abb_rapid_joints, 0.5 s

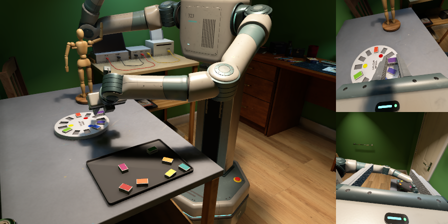R joints 69 49 -11 137 -72 67 25, 410 -118 530, 28 93 -22, 95 -31 -10, 128. L joints 68 14 -76 68 -66 66 -70, 633 -126 64, -27 -73 -63, -94 35 0, 31. Torso joints 694. Base. Camera 1177 674 495, -70 -58 -42, -64 77 1
T_ROB_R: MoveAbsJ [69.3,48.9,-11.0,137.2,-72.2,66.8,24.6], vmax, fine, tool0;
T_ROB_R: g_MoveTo 128.0;
T_ROB_L: MoveAbsJ [68.5,13.6,-75.8,67.8,-65.7,66.0,-69.7], vmax, fine, tool0;
T_ROB_L: g_MoveTo 30.8;
Set_torso [694.3];
Set_base [0.0,0.0,0.0];

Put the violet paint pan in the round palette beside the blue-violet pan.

T_ROB_L: MoveAbsJ [67.4,12.7,-76.3,67.4,-66.3,65.1,-70.1], vmax, fine, tool0;
T_ROB_L: g_MoveTo 24.8;
